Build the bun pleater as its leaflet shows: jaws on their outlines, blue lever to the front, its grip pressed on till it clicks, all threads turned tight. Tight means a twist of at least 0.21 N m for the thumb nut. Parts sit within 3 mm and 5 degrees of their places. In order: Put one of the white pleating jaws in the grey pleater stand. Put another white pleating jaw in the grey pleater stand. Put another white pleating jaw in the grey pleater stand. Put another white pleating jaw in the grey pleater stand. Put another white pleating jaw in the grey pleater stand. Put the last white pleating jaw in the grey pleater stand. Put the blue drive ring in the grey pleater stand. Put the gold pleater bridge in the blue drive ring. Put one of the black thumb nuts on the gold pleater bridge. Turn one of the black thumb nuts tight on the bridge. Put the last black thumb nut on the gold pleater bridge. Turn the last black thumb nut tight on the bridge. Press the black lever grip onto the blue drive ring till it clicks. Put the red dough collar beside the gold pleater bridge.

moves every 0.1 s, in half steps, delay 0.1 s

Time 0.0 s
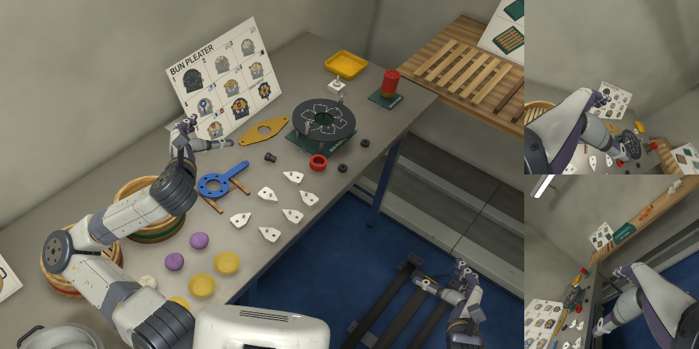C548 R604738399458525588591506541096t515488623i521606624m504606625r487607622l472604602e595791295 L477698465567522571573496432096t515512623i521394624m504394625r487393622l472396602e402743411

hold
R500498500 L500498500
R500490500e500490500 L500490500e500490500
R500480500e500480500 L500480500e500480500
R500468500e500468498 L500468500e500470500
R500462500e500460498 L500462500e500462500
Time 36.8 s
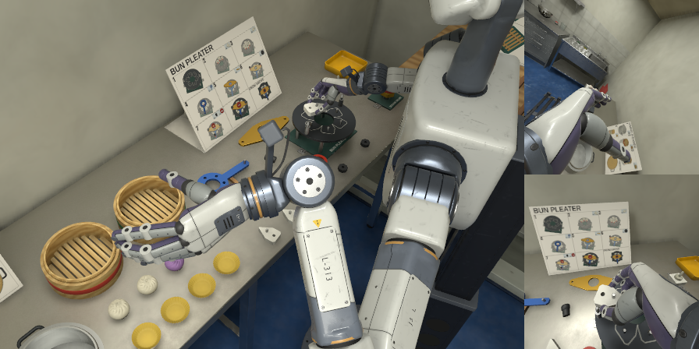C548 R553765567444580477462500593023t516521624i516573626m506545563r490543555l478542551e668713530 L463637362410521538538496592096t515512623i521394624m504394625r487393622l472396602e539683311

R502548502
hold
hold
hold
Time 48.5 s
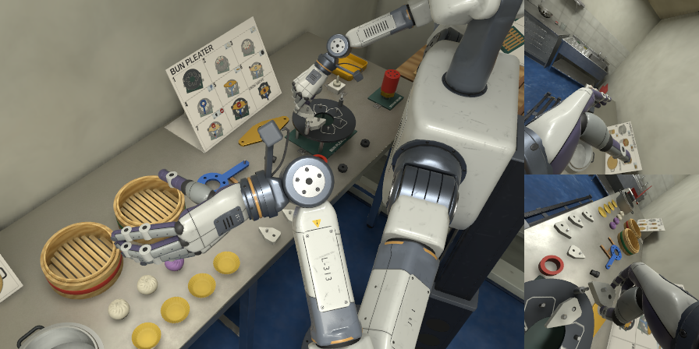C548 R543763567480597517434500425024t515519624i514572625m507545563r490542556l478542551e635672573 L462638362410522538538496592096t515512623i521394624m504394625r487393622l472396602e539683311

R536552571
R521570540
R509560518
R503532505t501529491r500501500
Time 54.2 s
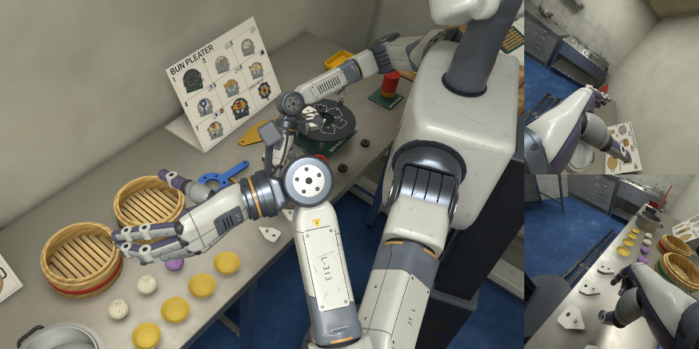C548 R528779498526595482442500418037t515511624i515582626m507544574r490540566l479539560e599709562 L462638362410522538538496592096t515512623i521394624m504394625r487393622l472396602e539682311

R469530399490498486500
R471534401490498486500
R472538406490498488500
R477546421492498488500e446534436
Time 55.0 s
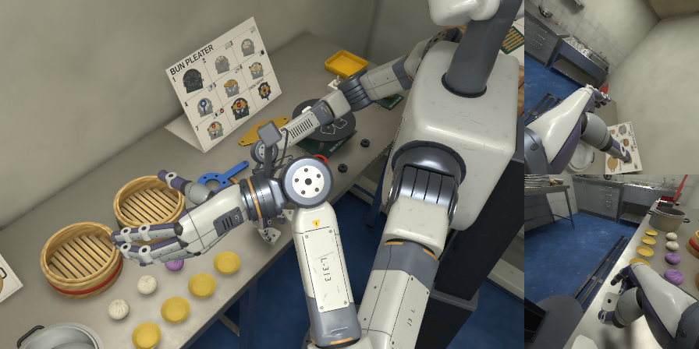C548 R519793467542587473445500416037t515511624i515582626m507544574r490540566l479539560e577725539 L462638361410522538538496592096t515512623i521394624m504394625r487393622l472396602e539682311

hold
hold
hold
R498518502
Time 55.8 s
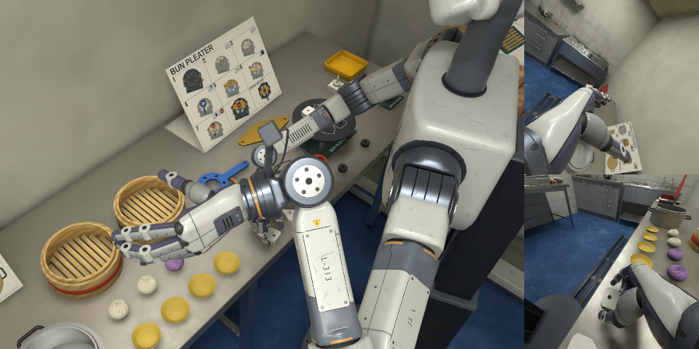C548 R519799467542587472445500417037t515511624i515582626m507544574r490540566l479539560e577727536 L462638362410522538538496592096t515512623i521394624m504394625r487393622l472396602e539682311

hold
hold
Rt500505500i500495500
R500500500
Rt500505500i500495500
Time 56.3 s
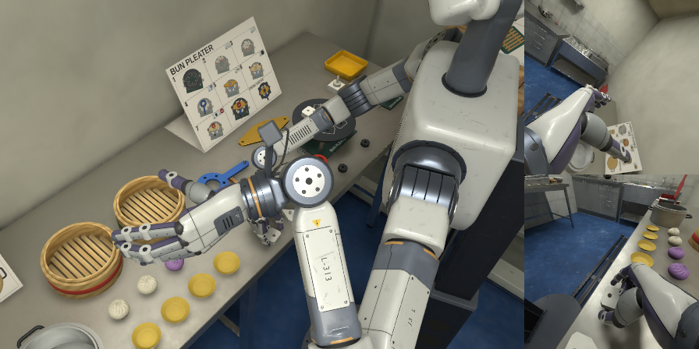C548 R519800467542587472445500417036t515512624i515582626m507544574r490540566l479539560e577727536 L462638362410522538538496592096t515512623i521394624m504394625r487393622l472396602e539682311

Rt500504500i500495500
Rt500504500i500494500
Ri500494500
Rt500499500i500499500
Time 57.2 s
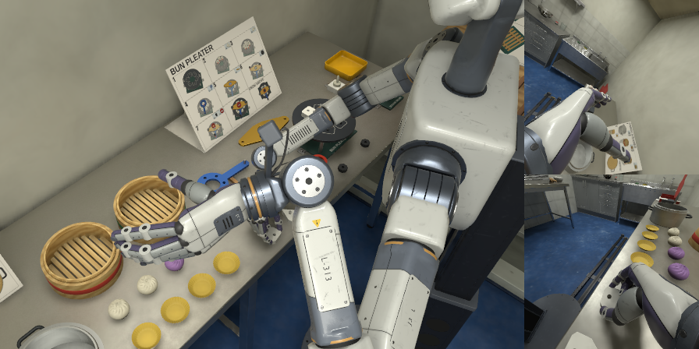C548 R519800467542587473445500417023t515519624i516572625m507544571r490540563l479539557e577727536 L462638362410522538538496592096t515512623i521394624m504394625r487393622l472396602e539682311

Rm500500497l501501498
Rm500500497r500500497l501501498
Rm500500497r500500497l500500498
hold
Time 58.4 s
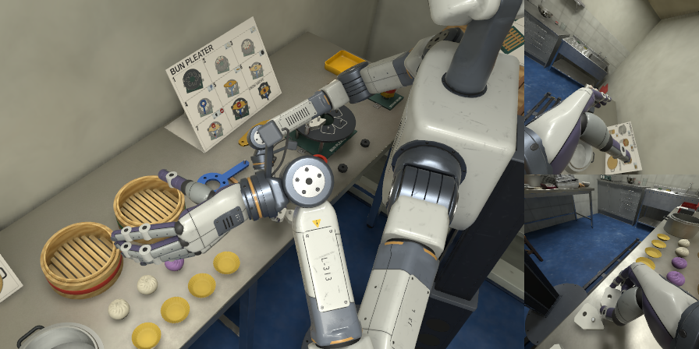C548 R524788481547587483466500406024t515520624i514572625m507545563r490542557l478541552e577721543 L463638362410522538538496592096t515512623i521394624m504394625r487393622l472396602e539682311

R534468595500458500500
R534470593500460500500
R536468596500460498500
R536468596500458498500
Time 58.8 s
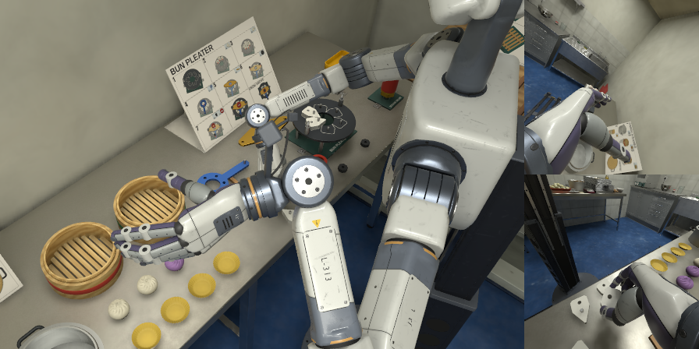C548 R531781501549587497494500400024t515520624i514572625m507545563r490542556l478542551e577714551 L462638362410522538538496592096t515512623i521394624m504394625r487393622l472396602e539682311

R534468595500458498500
R535468598500458498500e503462529
R534468595500460498500e505462529
R536468596500458500500e511464528
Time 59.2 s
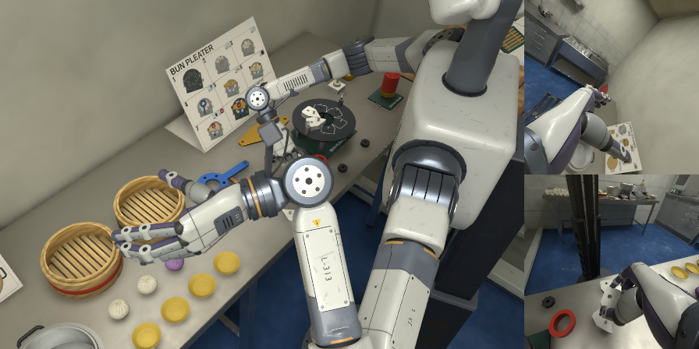C548 R538774521548587511523500403024t515520624i514572625m507545563r490542556l478542551e578708556 L462638362410522538538496592096t515512623i521394624m504394625r487393622l472396602e539682311

R536470594500458500500e515468527
R536470596502458498500e513458529
R536468596502460498500t501529492r500501500e511448532
R536466596502460498500e510434534
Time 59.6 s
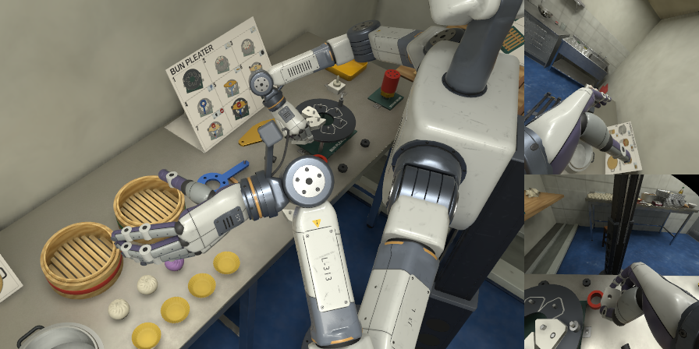C548 R545768542543587525550500413024t515520624i514572625m507545563r490542556l478542551e581700563 L463638362410522538538496592096t515512623i521394624m504394625r487393622l472396602e539683311

R536468594500460500500e512430533
R536468596500460500500e519440528
R538468596500460498500e524446525
R538470596500460498500e531452522
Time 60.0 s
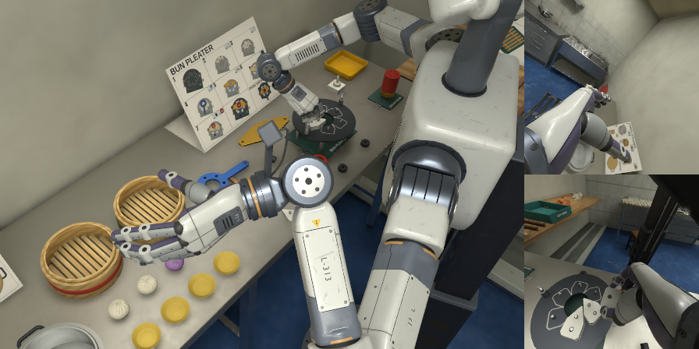C548 R552761562534587536572500431024t514520624i514572625m507545563r490543556l478542551e585687569 L462638362410522538538496592096t515512623i521394624m504394625r487393622l472396602e539682311

R538478596500458500500
R537494598500458500500
R533522587502460500500
R528556572502460500500
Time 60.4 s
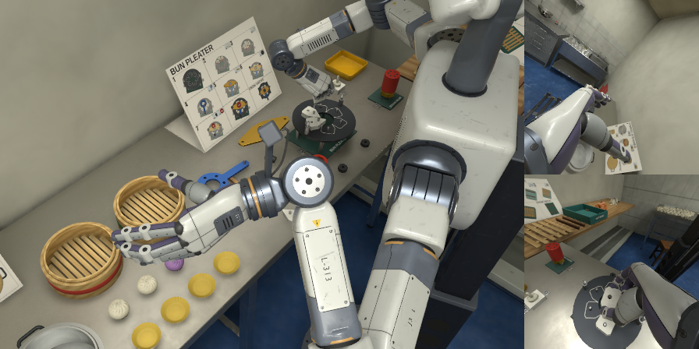C548 R559758582522587544589500455024t514520624i514572625m507545563r490543556l478542551e592679574 L463638362410522538538496592096t515512623i521394624m504394625r487393622l472396602e539682311

R520578548502462500500
R510586524500468500500
R503568507500478500500
R500534500
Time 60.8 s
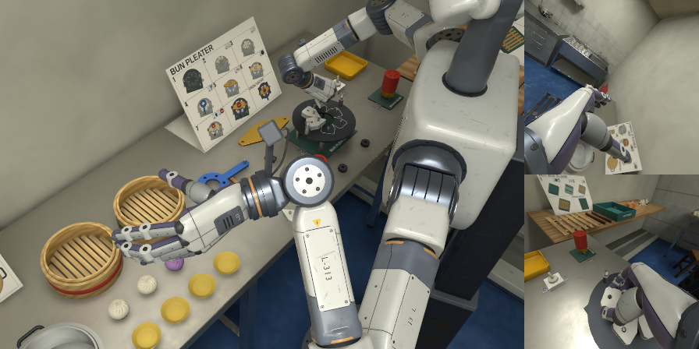C548 R562773591511587548597500478024t514520624i514572625m507545563r490543556l478542551e594683573 L462638362410522538538496592096t515512623i521394624m504394625r487393622l472396602e539682311

R498508498
hold
hold
hold
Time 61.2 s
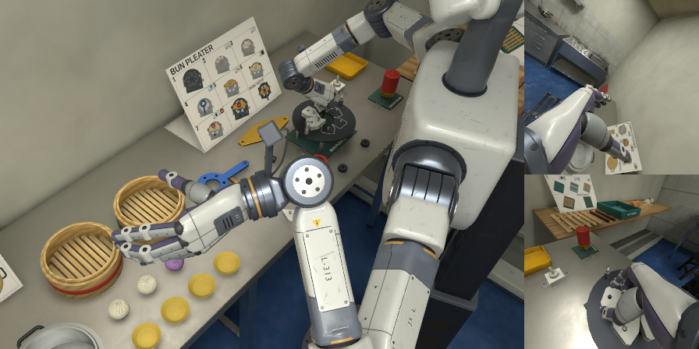C548 R562776591510587549598500480024t514520624i514572625m507545563r490543556l478542551e593685572 L463638362410522538538496592096t515512623i521394624m504394625r487393622l472396602e539682311

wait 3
R502500500
R502502502
R502504502500502500500
R500506500
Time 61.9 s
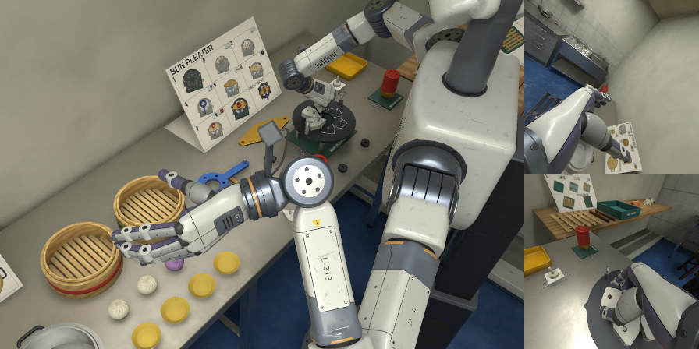C548 R562776591510587549598500480024t514520624i514572625m507545563r490543556l478542551e593685572 L462638362410522538538496592096t515512623i521394624m504394625r487393622l472396602e539682311

R498508498
R498508500
R500508500
R500508500
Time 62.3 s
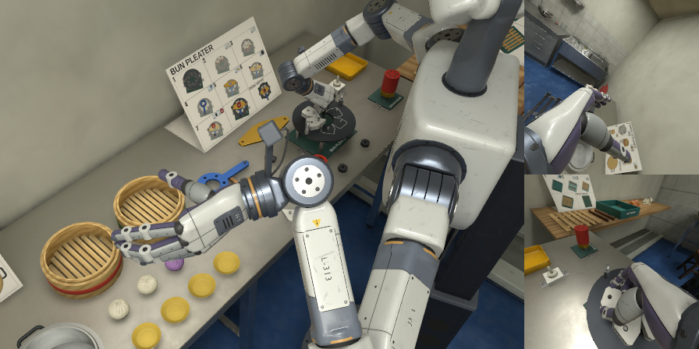C548 R562777591511587549598500479024t514520624i514572625m507545563r490543556l478542551e592686572 L462638362410522538538496592096t515512623i521394624m504394625r487393622l472396602e539682311

R500510500e490500498
R500512500
R500512500
R502512500
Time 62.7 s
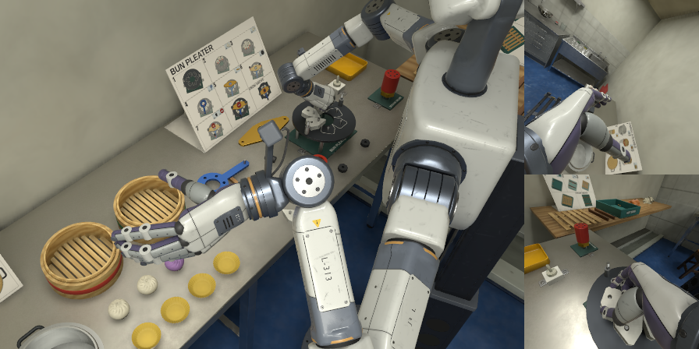C548 R562779591510587549598500479024t514520624i514572625m507545563r490543556l478542551e591686571 L462638362410522538538496592096t515512623i521394624m504394625r487393622l472396602e539682311

R500508500
hold
hold
hold
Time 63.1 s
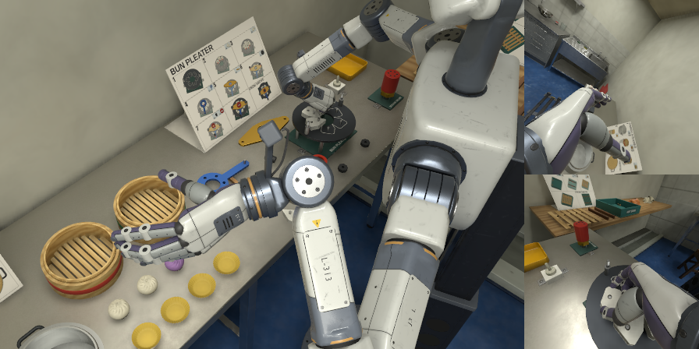C548 R562781591510587549598500479024t514520624i514572625m507545563r490543556l478542551e590687571 L463638361410522538538496592096t515512623i521394624m504394625r487393622l472396602e539682311

Rt501523494i504478494
Rt500508499i501492499
Rt500499500i500501500
Rt500497500i500503500
Rt500495500i500505500
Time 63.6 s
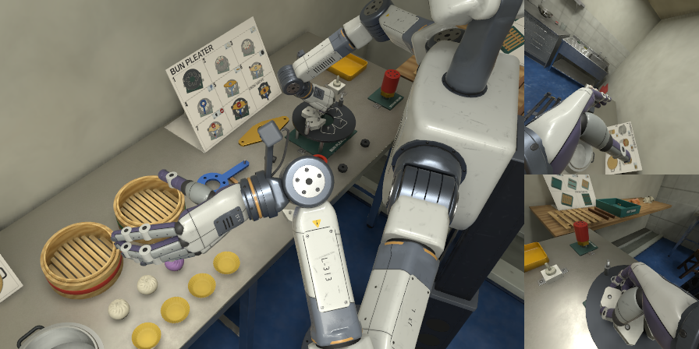C548 R562781591510587549598500479026t514518624i514574626m507545563r490543556l478542551e590687571 L462638362410522538538496592096t515512623i521394624m504394625r487393622l472396602e539682311

Rt500495500i500506500m500499505r500498503l501498503
Rt500497500m500499506r500499503l500499503
Rt501500500i501502500m500500506r500498506l500499504
R500494500i501500500m499500506r500499504l500499502
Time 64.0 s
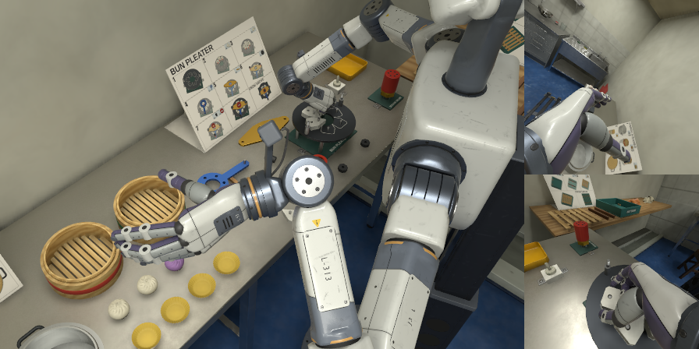C548 R562781591510587549598500479033t514513624i514579625m507544568r490542559l478541553e590687571 L462638362410522538538496592096t515512623i521394624m504394625r487393622l472396602e539682311

R500468500500506500500m499500505l501498504
R498440498498516500500t500497500i500503500m500499504r500500502
R494420489498526502500r500500502l501499503
R490418476498534502500m500500501r500500502
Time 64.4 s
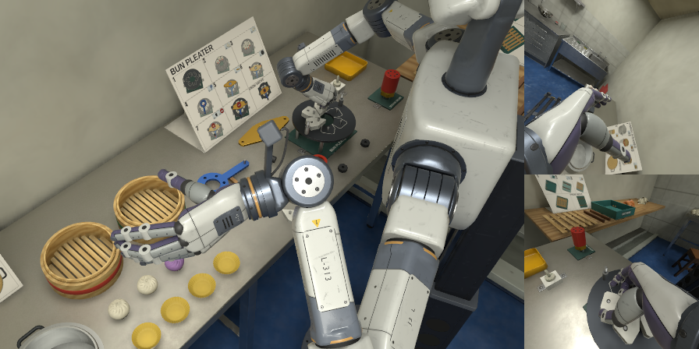C548 R562773591514587547596500472034t515513624i515581625m506544573r490541563l479539557e592684572 L462638362410522538538496592096t515512623i521394624m504394625r487393622l472396602e539682311

R488428455496538501500r500500502l500500502
R483446438496540499500r500500502
R477472423498540500500
R476492417498540502500e479506494
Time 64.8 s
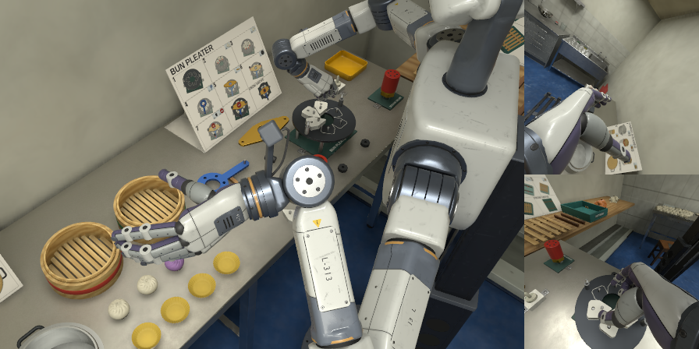C548 R560760580524588540585500448037t515511624i515582625m506544574r490541565l478539559e594680574 L463638362410521538538496592096t515512623i521394624m504394625r487393622l472396602e539682311

R477508413496538501500e481512493
R477514415496538501500e477512492
R479518415498540502500e483520491
R477518415497540504500e489520492
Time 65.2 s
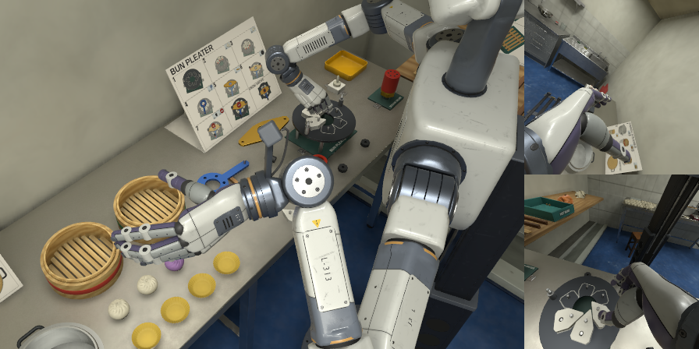C548 R555761562533589531568500427037t515511624i515582625m506544574r490541566l478539560e590682572 L462638362410522538538496592096t515512623i521394624m504394625r487393622l472396602e539682311

R479520413497538504500e493520493
R479520415497538504500e493518493
R479518415497540504500
R479518415497540504500
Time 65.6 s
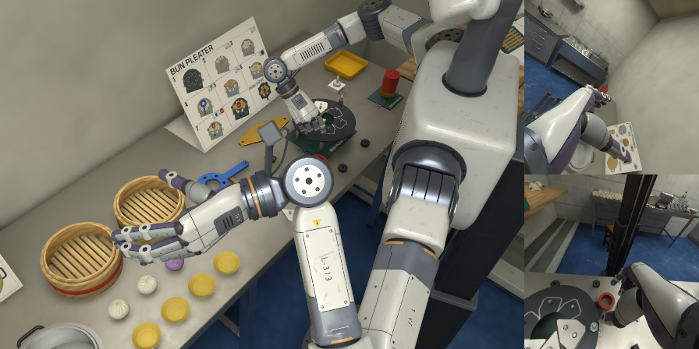C548 R551765544539590520546500411037t515511624i515582625m506544574r490541566l478539560e588686571 L462638362410522538538496592096t515512623i521394624m504394625r487393622l472396602e539682311

R479518415499538504500
R479520415499538506500
R479518415499540506500
R479518415499540504500e503514496
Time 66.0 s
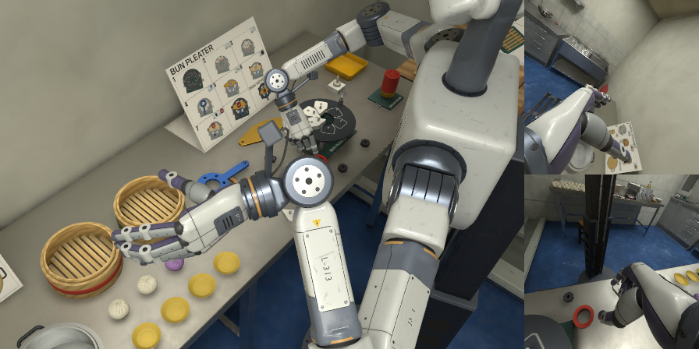C548 R547769526540591508519500402037t515511624i515582625m506544574r490541566l478539560e588690569 L462638362410522538538496592096t515512623i521394624m504394625r487393622l472396602e539682311

R481518415499538504500e499512496
R481518415499538506500
R481520415499540506500
R480522417499540504500
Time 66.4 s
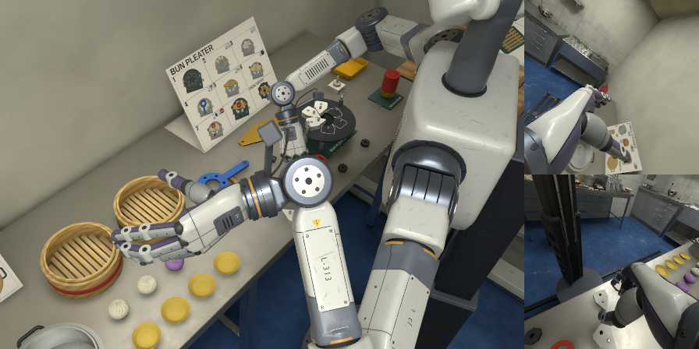C548 R543772508539592497492501400037t515511624i515582625m506544574r490541566l478539560e587694568 L462638362410522538538496592096t515512623i521394624m504394625r487393622l472396602e539682311

R480528419499538504500
R481536422501538506500
R484550430501538506500e495528483
R486562441501538504500
